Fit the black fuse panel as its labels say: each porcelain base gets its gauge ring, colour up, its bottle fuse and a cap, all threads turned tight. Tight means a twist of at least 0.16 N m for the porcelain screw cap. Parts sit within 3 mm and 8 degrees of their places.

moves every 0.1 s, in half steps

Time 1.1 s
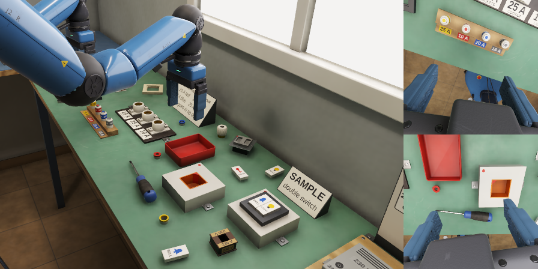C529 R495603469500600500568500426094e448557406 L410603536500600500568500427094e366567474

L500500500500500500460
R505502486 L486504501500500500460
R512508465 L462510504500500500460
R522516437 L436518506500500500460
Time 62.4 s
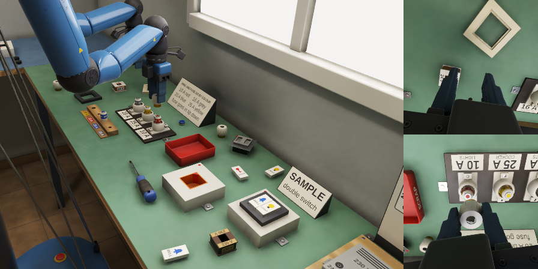C529 R470623528500600500432500574034e430575459 L440626615500600500553500415038e385571555

hold
hold
hold
hold
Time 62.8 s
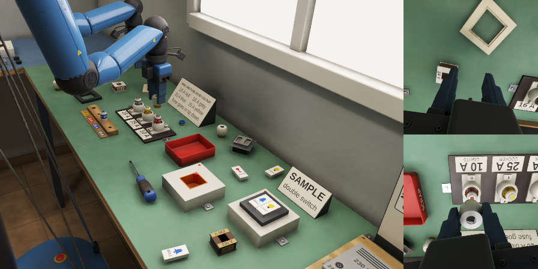C529 R470622527500600500433500574034e430575458 L440625613500600500553500415038e386571555

hold
hold
hold
hold
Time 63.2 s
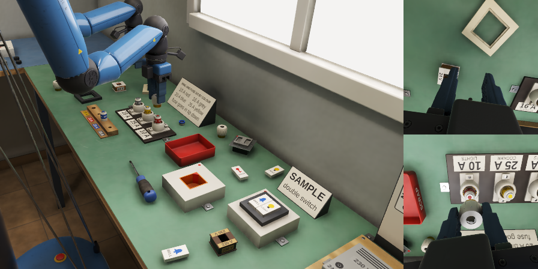C529 R470622527500600500433500574034e430575459 L440625614500600500553500415038e385571555

R502516494
R504532496
R502536498
R500534500
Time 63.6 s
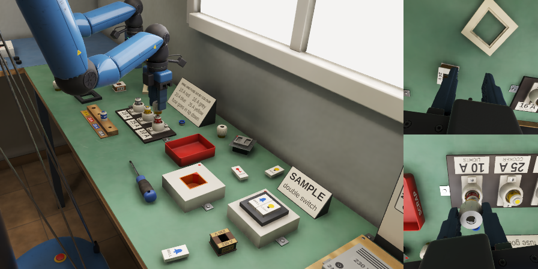C529 R471629526500600500433500574034e430575458 L440625614500600500553500415038e386571555

R500530498
R500526498
R500524498
R500524500
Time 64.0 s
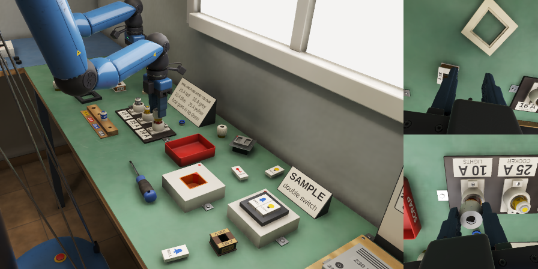C529 R471635526500600500433500574034e430575458 L440625614500600500553500415038e386571555

R500518502
R500512502
R498506500
hold
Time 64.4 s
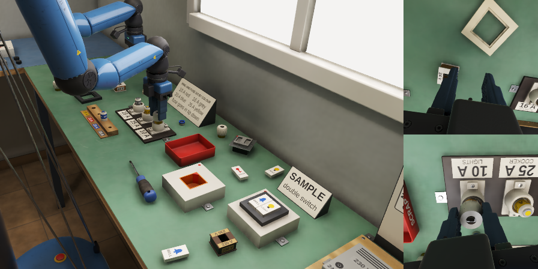C529 R471637526500600500433500574034e430575458 L440625614500600500553500415038e386571555

hold
R498504500500532500500
R498504500500568500500
R500504500500590502500
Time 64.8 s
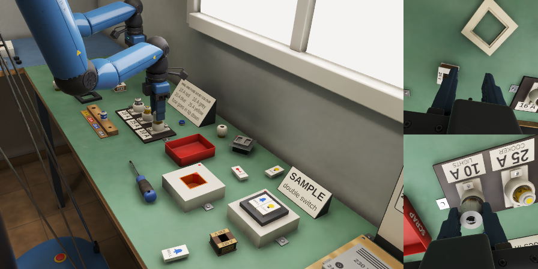C529 R471637526500600500461500592034e430575458 L440625614500600500553500415038e386571555

R500504500500604502500
R498504498500610500500
R498504498500610500500
R498504498500610500500
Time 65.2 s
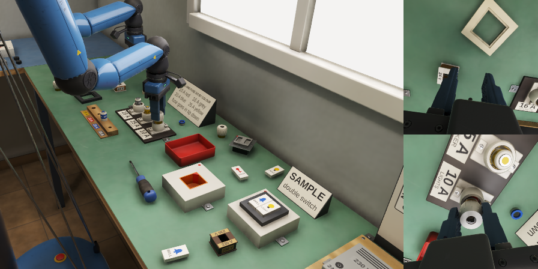C529 R471637526500600500541500591034e430575458 L440625614500600500553500415038e386571555

R498504500500610500500
R500504502500610500500
R500506500500612500500
R500506500502612500500
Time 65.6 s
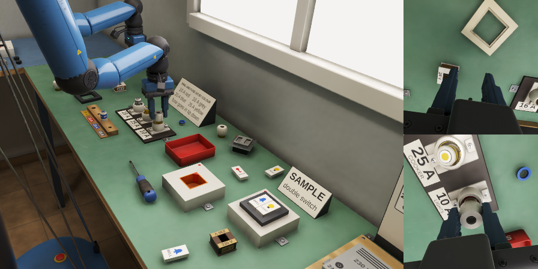C529 R471637527501600500596500529034e430575458 L440625614500600500553500415038e386571555

R498506498502610500500
R498506498500610500500
R500506498500610502500
R500506498500610502500
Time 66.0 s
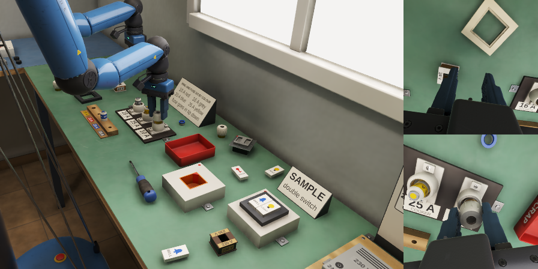C529 R471637527500600500586500449034e430575458 L440625614500600500553500415038e385571555

R498506498500612502500
R498506496500612502500
R498506496500610500500
R498506496500610502500
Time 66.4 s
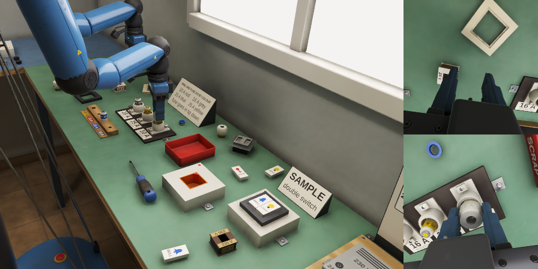C529 R472637527501600500518500402034e430575458 L440625614500600500553500415038e386571555

R496506498500610502500
R496508498500610500500
R496508498500612502500
R496508498500612502500
